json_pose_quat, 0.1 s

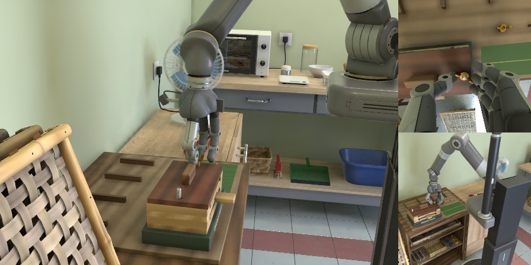R 468 283 143, 0 0 -100, -6 -100 0, 30, tips 0 -28 176, 30 24 178, 0 25 178, -30 24 178. Base. Camera 185 1345 545, 24 -92 -30, -96 -26 3
{"arm": {"position": [0.468, 0.283, 0.143], "rotation": [0.001, -1.000, 0.031, 0.001], "gripper": 0.030, "thumb": [0.000, -0.028, 0.176], "index": [0.030, 0.024, 0.178], "middle": [0.000, 0.025, 0.178], "ring": [-0.030, 0.024, 0.178]}, "base": [0.000, 0.000, 0.000]}

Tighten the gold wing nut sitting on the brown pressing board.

{"arm": {"position": [0.469, 0.282, 0.144], "rotation": [0.000, -0.987, 0.160, 0.001], "gripper": 0.015, "thumb": [0.000, -0.024, 0.175], "middle": [0.000, 0.023, 0.178]}}
